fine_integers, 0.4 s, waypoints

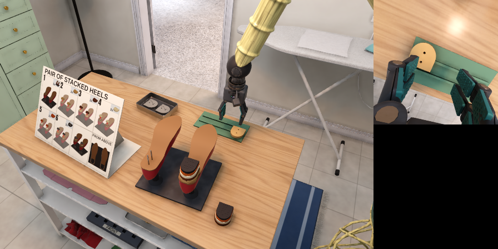R 597 -417 945, 1 0 -100, 98 -17 1, 68. Base. Camera 582 482 1693, 16 -73 -67, -98 -21 -1
59680,-41731,94459,24011,20133,93,6837,0,0,0

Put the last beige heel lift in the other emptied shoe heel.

56333,-40973,92569,25251,18686,76,6839,16,1,1
